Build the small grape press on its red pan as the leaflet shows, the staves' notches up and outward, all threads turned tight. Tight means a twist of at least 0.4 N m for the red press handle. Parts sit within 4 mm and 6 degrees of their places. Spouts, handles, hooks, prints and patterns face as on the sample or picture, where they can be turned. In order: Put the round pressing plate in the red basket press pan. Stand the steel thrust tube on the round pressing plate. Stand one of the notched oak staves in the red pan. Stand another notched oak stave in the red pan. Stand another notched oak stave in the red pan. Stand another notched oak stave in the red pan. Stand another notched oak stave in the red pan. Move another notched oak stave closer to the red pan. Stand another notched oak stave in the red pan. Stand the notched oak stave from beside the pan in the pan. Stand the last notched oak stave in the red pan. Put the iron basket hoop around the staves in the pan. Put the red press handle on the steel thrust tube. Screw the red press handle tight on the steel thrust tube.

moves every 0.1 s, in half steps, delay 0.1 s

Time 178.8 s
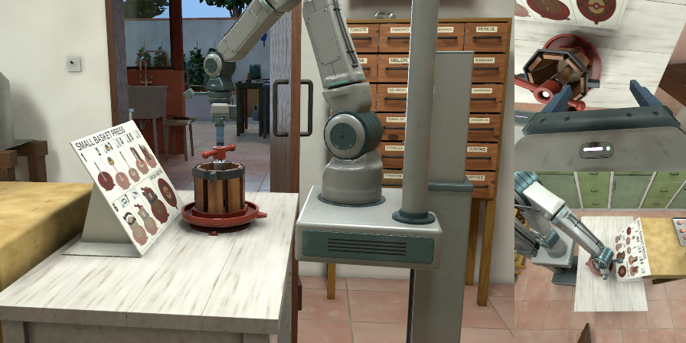C512 R476566638499600500495500600110e533455596

R540502440
R511502426
R480500429
R451500444
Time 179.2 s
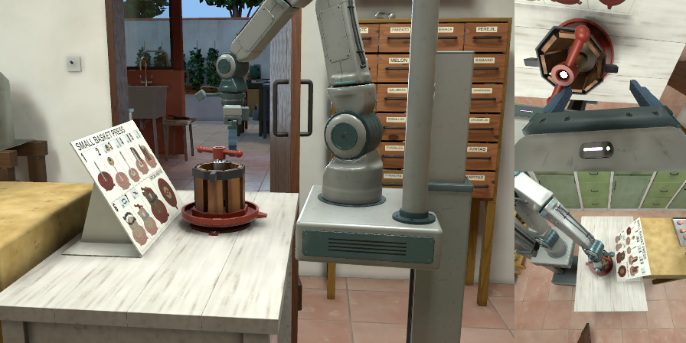C512 R482567626499600500495500600110e541452590

R432500473
R425502502
R435500533
R456500560
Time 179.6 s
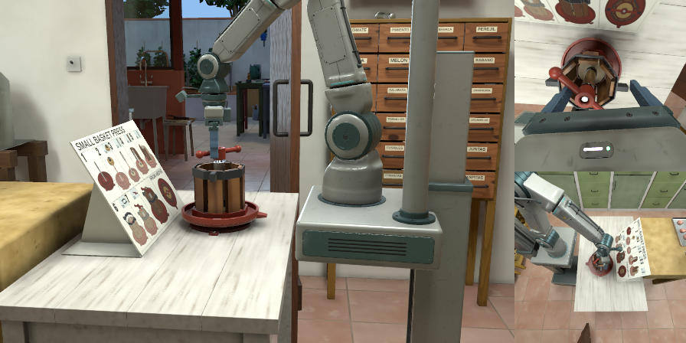C512 R469567622500600500495500600110e535454591

R488500573
R518500574
R547500558
R569500532
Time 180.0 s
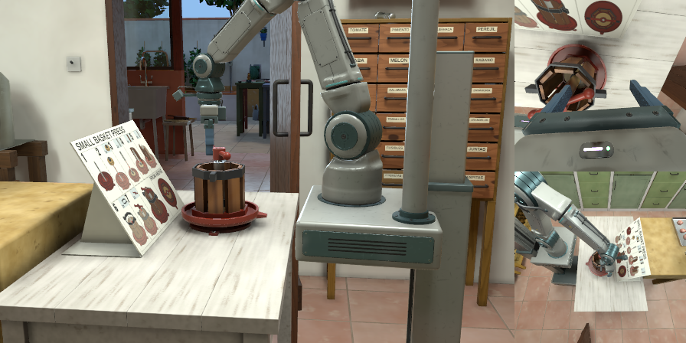C512 R468567635499600499495501600110e529456597

R574502497
R566502466
R544502443
R515502428
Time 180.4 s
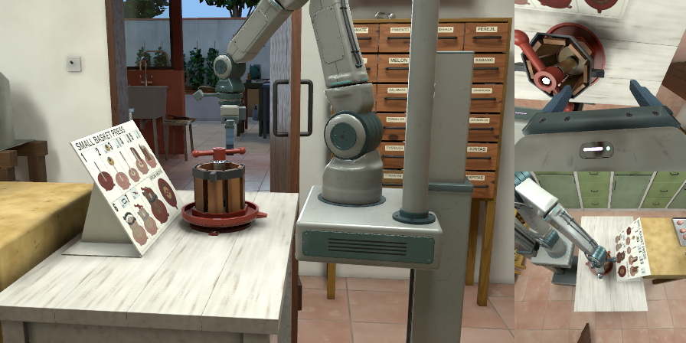C512 R482567634499600500495500600110e537454594

R484502429
R454500441
R433500467
R425500499
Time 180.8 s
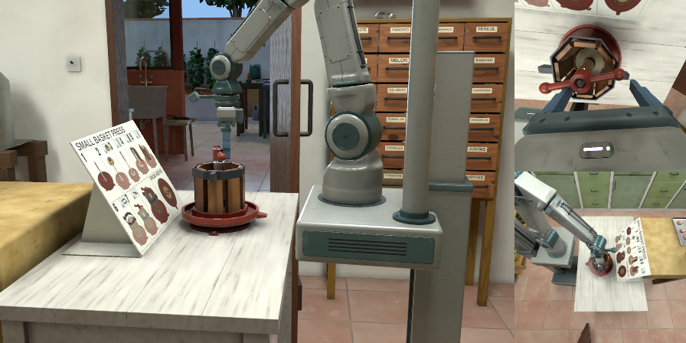C512 R477567621499600500495500600110e540452589

R434500531
R452500558e460518538
R482500571
R515500574
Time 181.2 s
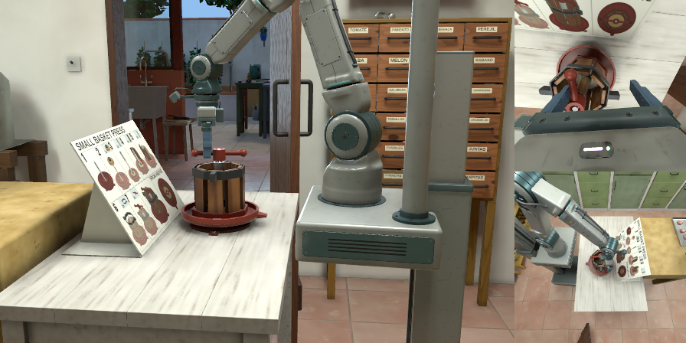C512 R465568628500600500495500600110e530456594

R546500559
R566502536
R573502502
R570502471
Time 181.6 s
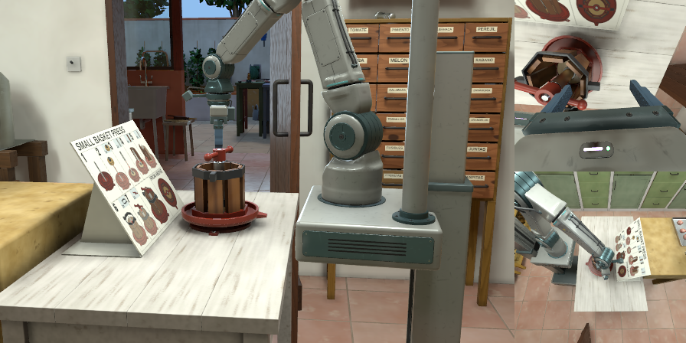C512 R475568638499600500495500600110e532456598

R548500445
R519500427
R489502428
R465502439
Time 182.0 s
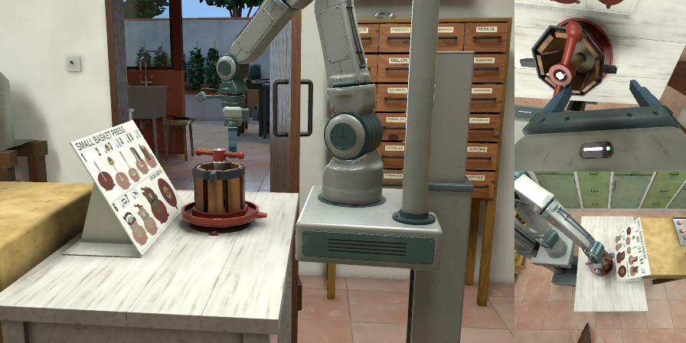C512 R482568626499600500495500600110e541453591

R453500461
R455500482
R467500493
hold
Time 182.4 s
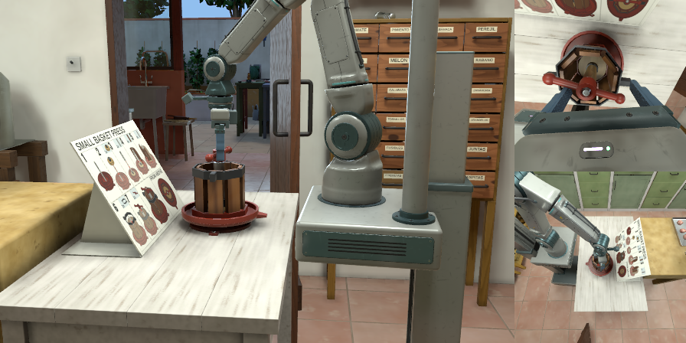C512 R474568620500600500495500600110e538453590

hold
hold
R482500509
R464500519
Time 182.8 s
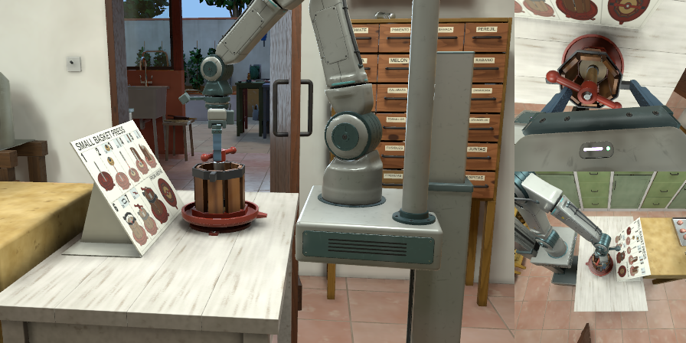C512 R473568619499600500495500600110e536454591

R455500534
R464500547
R482500560
R503500563
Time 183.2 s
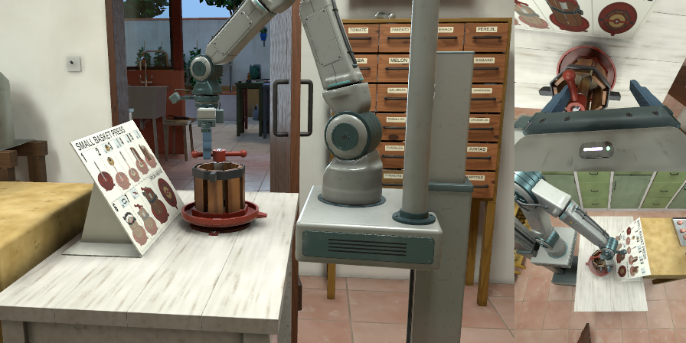C512 R465568627500600499495501600110e530456595

R524500558
R541500545
R555502526
R562502507
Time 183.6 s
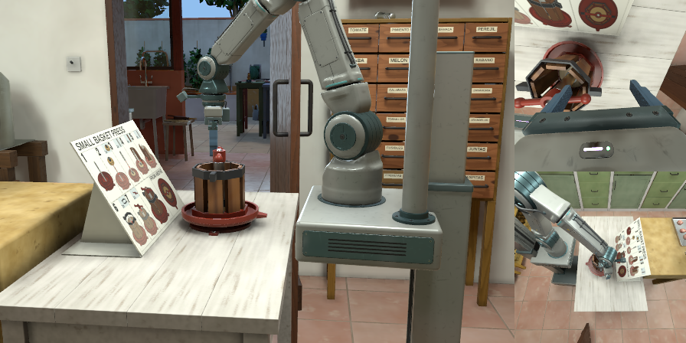C512 R470568637499600500495500600110e530457598

R561500484
R552500466
R535502448
R517502441
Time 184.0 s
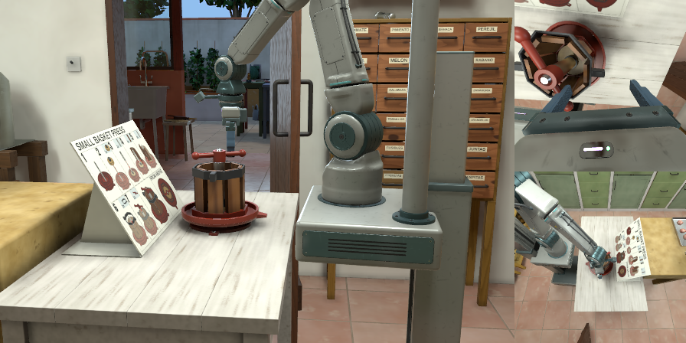C512 R482569634499600500495500600110e538454594

R496502443
R483500449
R475500462
R475500476
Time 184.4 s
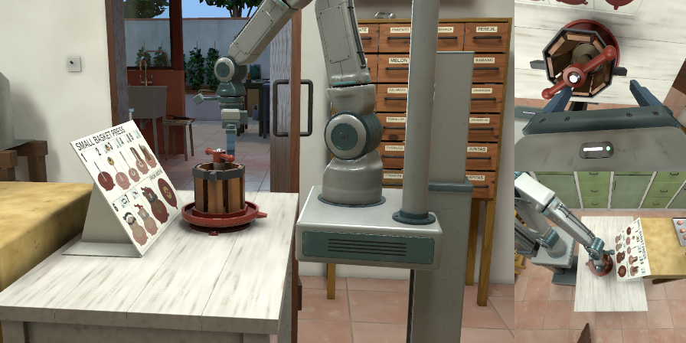C512 R481569623499600500495500600110e541453590

R472500487
R472500494
R473500499
R472500501
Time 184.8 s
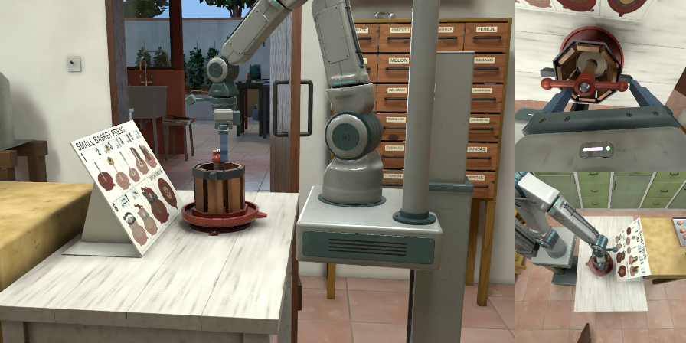C512 R477569620501600500494500600110e538453590

R472500501
hold
hold
hold
